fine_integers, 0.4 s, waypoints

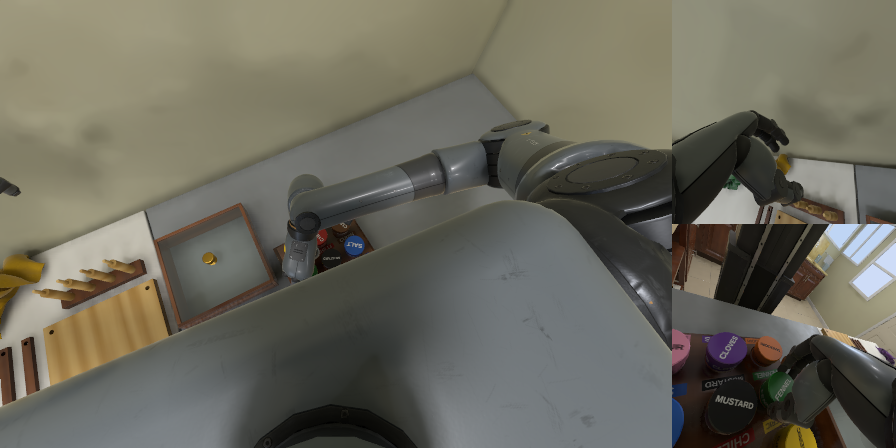R 257 -14 64, 0 1 -100, -79 61 1, 42, tips 16 16 123, 26 73 124, 6 75 124, -14 43 56. L 512 381 369, 2 1 -100, -74 -68 -2, 58, tips 17 -10 123, 27 -84 125, 6 -84 124, -13 -40 67. Base. Head -23 69. Camera 101 -22 749, 33 -14 -93, -39 -92 0
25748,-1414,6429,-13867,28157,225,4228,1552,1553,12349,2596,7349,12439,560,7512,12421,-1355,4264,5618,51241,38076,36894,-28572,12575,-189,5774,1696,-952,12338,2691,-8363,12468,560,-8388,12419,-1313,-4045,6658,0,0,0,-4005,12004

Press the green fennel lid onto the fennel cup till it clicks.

25686,-1456,5304,-13686,28272,236,2839,2016,5281,11275,2505,5598,12005,560,5641,11822,-1341,4240,5642,51289,38091,36845,-28655,12555,-159,5753,1696,-929,12337,2695,-8331,12463,560,-8377,12422,-1349,-4028,6511,-7,0,-2,-4005,12004
